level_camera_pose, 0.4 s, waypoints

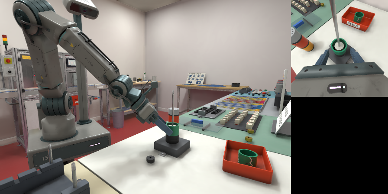R 76 203 554, 72 69 5, 7 -1 -100, 70. Camera 286, 0 16 99, 100 1 0
R519551389572569505507499400070

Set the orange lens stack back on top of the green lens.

R514555403576565501502499400070
